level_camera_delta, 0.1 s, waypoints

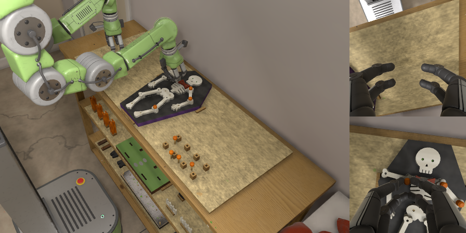R 15 821 1025, 15 97 20, 72 3 -69, 9, tips 19 -13 146, 18 12 146, -18 5 145, -18 -5 145. L -247 791 1164, 0 100 1, -34 0 94, 50, tips 19 33 132, 18 -33 132, -18 -33 132, -18 33 132. Base. Camera 893, 1 72 69, 100 -2 0

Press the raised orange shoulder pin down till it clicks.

R500499500500500500491t500513495i500481491m500483491r500516492 L501500500500500500501t500500501i500500500r500500500 B500500500
